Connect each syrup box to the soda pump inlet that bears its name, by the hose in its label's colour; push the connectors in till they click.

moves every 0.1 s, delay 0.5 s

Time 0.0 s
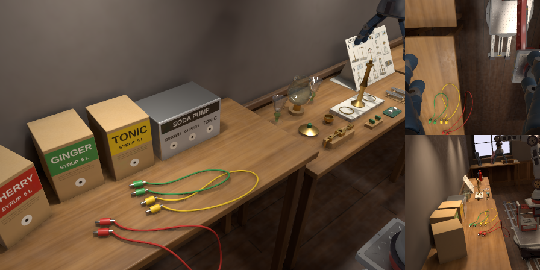C536 R634594490500600500561500421126t518426647i518574647m482574647r482426647e642545397

hold
B503500498
B511500493
B522500487
B534500480
B543501474
B552503469
B558504465
B563505462
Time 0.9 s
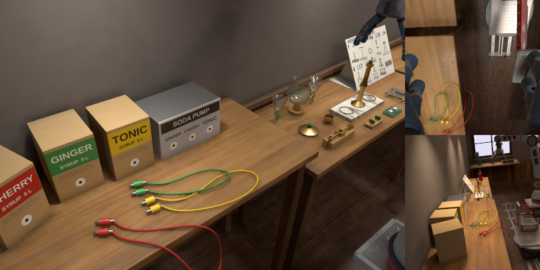C536 R632594490500600500560500420126t518426647i518574647m482574647r482426647e641545396

B565507460
B566509460
B565511461
B561513463
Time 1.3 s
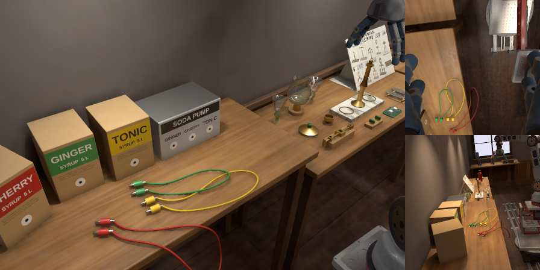C536 R623594483500600500553500416126t518426647i518574647m482574647r482426647e625545390

B556513465
B549513469
B540512474
B530509481
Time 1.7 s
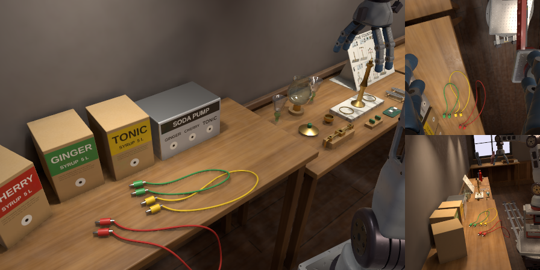C536 R609594472500600500543500410126t518426647i518574647m482574647r482426647e601545380

B520507487
B510504494
hold
hold
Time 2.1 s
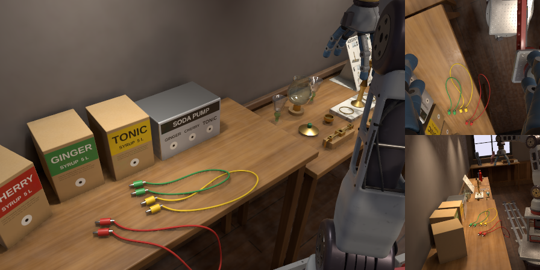C536 R598594462500600500534500406126t518426647i518574647m482574647r482426647e580545371

hold
hold
R493503498500492500500t500501500
R486506495500484500500t500504500i500496500m500496500r500504500
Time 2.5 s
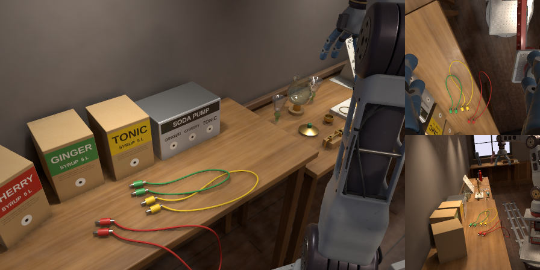C536 R595594459500600500531500405126t518426647i518574647m482574647r482426647e571545368

R477510492500475500500t500507500i500493500m500493500r500507500
R471512490500467500500t500509500i500490500m500490500r500510500
R465514488500460501500t500510500i500490500m500490500r500510500
R462516488499457501500t500508500i500490500m500490500r500510500
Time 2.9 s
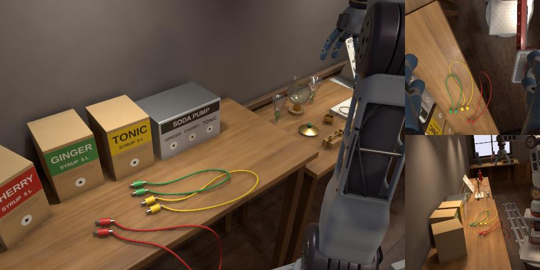C536 R595594459500600500532500405126t518426647i518574647m482574647r482426647e572545368

R460517487499455500500t500507500i500489500m500490500r500510500
R460517487500455500500t500505500i500489500m500489500r500511500
R460517487500455501500t500506500i500489500m500489500r500511500
R460518487499455501500t500506500i500489500m500489500r500511500
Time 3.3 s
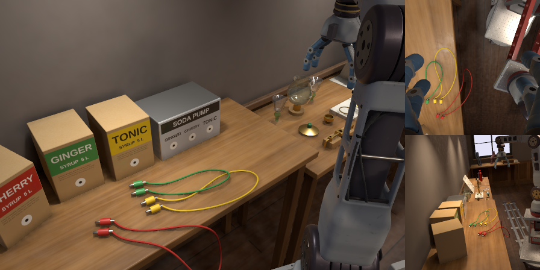C536 R584599455500600500568500426113t518435647i518564647m482564647r482436647e569544363

R460517486499455501500t500507500i500489500m500489500r500511500
R460517487499455501500t500508500i500489500m500489500r500511500
R460517487499455500500t500509500i500489500m500489500r500511500
R460518487500455500500t500509500i500489500m500489500r500511500
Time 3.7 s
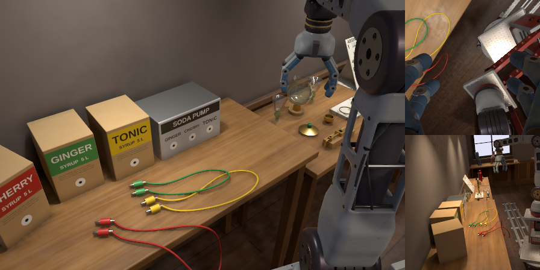C536 R567606449501600499599499485091t518444647i518551647m482552647r482448647e567544356

R460517486500455501500t500508500i500488500m500488500r500512500
R460517486499455501500t500509500i500494500m500494500r500506500
R459518487499456500500t500510500i500494500m500494500r500506500
R459518487500456500500t500511500
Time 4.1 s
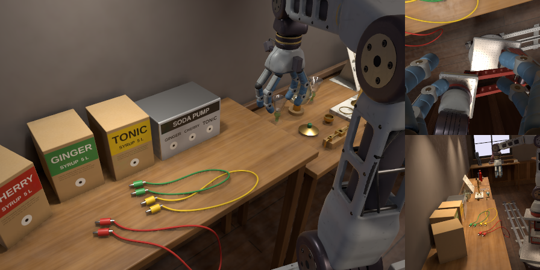C536 R549614444502600498587499550069t518454647i518538647m482539647r482462647e568543352

R459518486500455501500t500502499i500497499m500497499r500503499
R459518486500455501500t500510497i500484495m500484495r500516495
R459519487499455500500t500502500i500499500m500499500r500501500
R459518487500455500500t500503499i500497499m500496499r500504499
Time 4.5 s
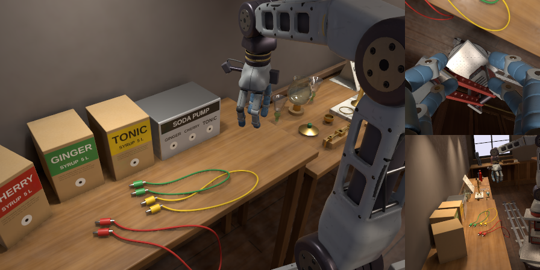C536 R534620438503600499544500590048t518463647i518527647m482528647r482472647e568543352

R459518487500455501500t500500501i500507502m500507502r500493502
R459518486500455501500i500505501
R459519486500456500500
R458519486500456500500
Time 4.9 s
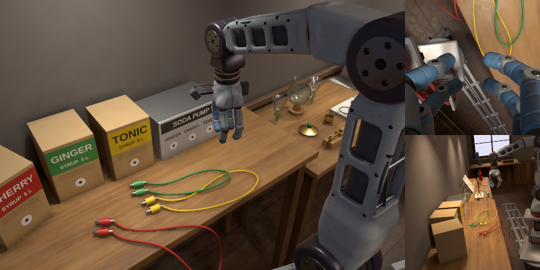C536 R514629431504600501470500595026t518475645i518517645m482518645r482482645e566543355

R458519486500455500500
R458519486500455501500
R458519486500455501500
R458520486500456501500
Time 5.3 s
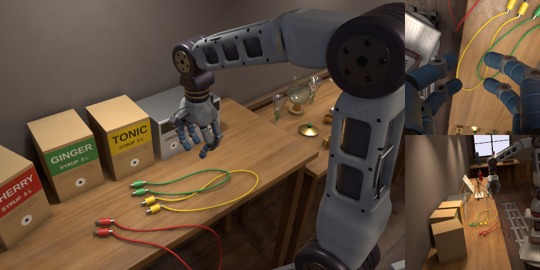C536 R496637426503600503417500556031t518476646i518523646m482523646r482477646e560544360

R457521486500456501500
R457521486500455501500
R456521486500455501500
R456521486500456501500
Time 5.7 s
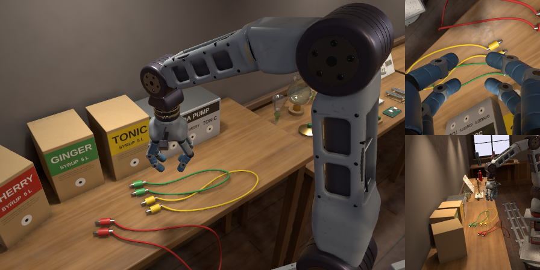C536 R478645419500600504400501493032t518476646i518524647m482524647r482476647e550546365

R455522486500456501500
R455522485500457501500
R459520486500462501500
R466517489500468501500
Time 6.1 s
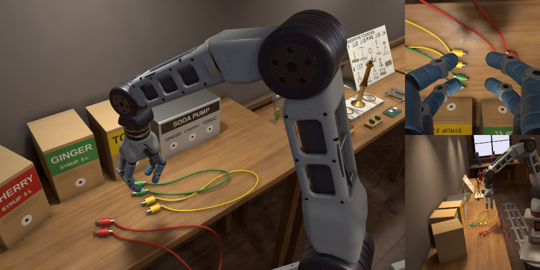C536 R459654413497600504426500432032t518476646i518524647m482524647r482476647e538549369

R475513492500477501500
R483510494500485500500
R492504497500492500500
hold
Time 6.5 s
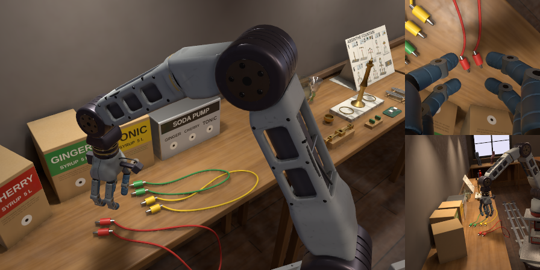C536 R440664407495600501481500402032t518476646i518524647m482524647r482476647e522556373

R500499500
hold
R500502500
R502509502500502500500
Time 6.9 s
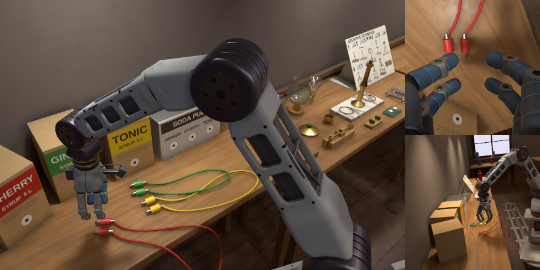C536 R430669403496600499512500401032t518476646i518524647m482524647r482476647e512562374

R504519503500504499500
R506529504500506499500
R507536505500507499500
R507538505501507499500
R506537504501506499500
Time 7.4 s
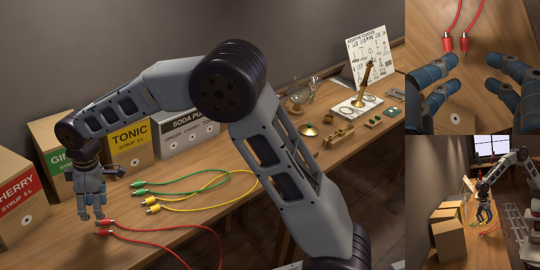C536 R430669403495600499513500401032t518476646i518524647m482524647r482476647e511562374

R504531502500504499500
R503524501
R501517499
R501512497
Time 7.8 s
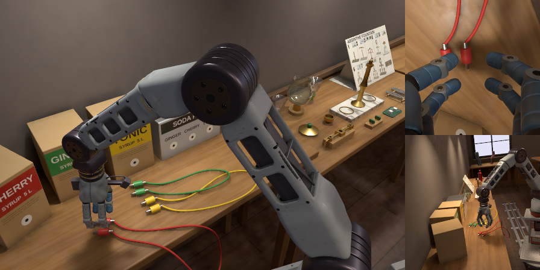C536 R432679405496600499507500400032t518476646i518524647m482524647r482476647e508565376

R500507497
R500505497
hold
hold
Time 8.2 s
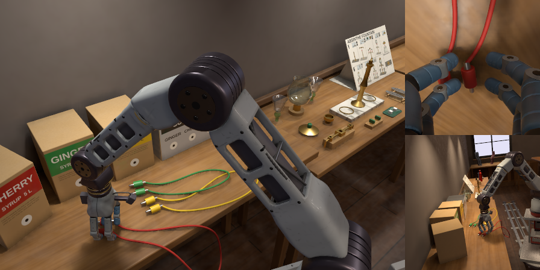C536 R435694406498600500499500400032t518476646i518524647m482524647r482476647e503570379

Rr500499500
hold
hold
hold
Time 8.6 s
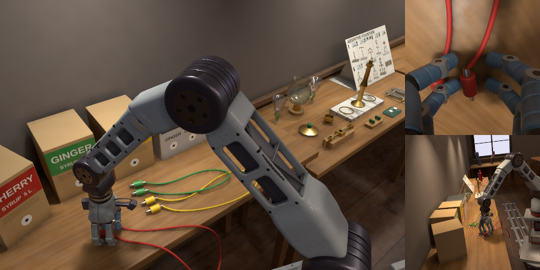C536 R435698405498600500499500400032t518476646i518524647m482524647r482477646e501571379

Rt500503500i500497500m500497500r500502500
Rt500504500i500495500m500495500r500504500
R500501500500500501500t500504500m500495500
Rt500504500i500495500m500495500r500504500
